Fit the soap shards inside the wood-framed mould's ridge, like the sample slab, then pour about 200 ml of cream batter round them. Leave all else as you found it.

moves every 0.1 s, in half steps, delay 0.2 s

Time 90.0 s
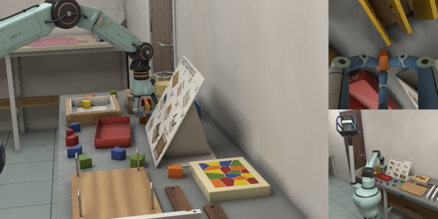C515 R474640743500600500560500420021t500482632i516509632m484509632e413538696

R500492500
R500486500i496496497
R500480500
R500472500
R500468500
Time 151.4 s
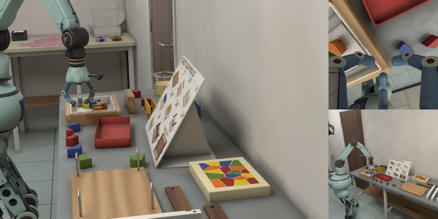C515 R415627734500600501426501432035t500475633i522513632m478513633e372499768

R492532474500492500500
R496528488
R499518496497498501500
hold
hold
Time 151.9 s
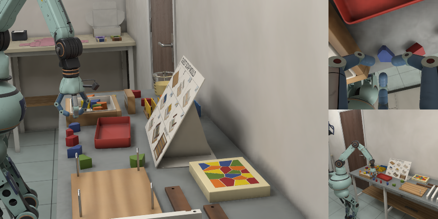C515 R413634725500600501432501426035t500475633i522513632m478513633e374504762

hold
R500508500501498498500
R500516500
R500518500
R502518501
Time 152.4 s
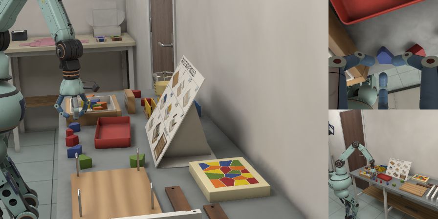C515 R413636725500600500433500425035t500475633i522513632m478513633e375505761

R500516500
R500514500
R500512500
R500508500
hold
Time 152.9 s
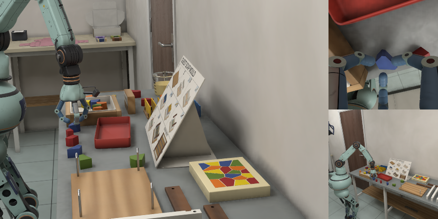C515 R413640725500600500434500425035t500475633i522513632m478513633e377507760

hold
Rt500506500i496498500m505497500
hold
Ri496498500
Rt500503500i496498500m505497500
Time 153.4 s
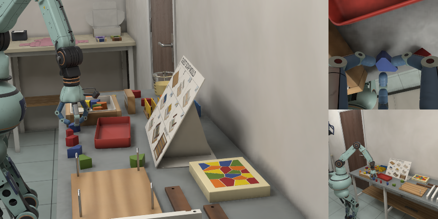C515 R413641725500600500433500425028t500479633i520511632m481511633e377508760

Rt500498500i500499500m502499500
Rt500500499i497498498m503498498
Rt500501498i495498497m505498497
Ri496499497m504499497
Ri496499498m503499498
hold
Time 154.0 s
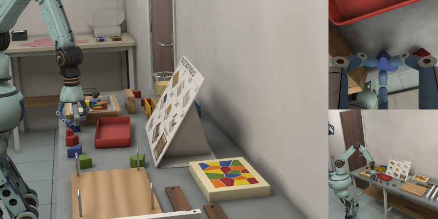C515 R413641725500600500433500425025t500479632i519510633m483509633e377508760

hold
R500496500
R500492500
R500486500
R500480500
R500472500
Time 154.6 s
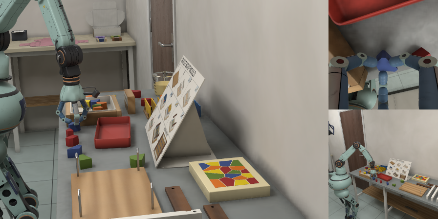C515 R413640725500600500433500425025t500479632i519510633m483509632e377507760

R500466500
R500468500i497498498
R500474500
R500484500
hold
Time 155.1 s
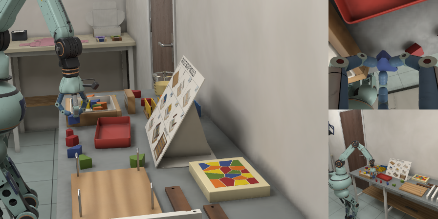C515 R413631725501600500433500425025t500479632i519510633m483509632e373502763

hold
R502486501500488500500i496498498
R502472505500476500500
R505464517500464500500
R507462528500452500500
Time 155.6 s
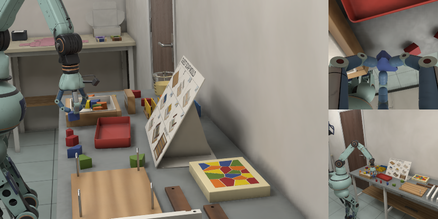C515 R413628725501600500440500420025t500479632i519510633m483509632e372500765

R509468541500440500500
R508476550500430500500i495497497m504498498
R511482553500420500500t500503499
R513488553500418500500
R513494552500418500500t500503498
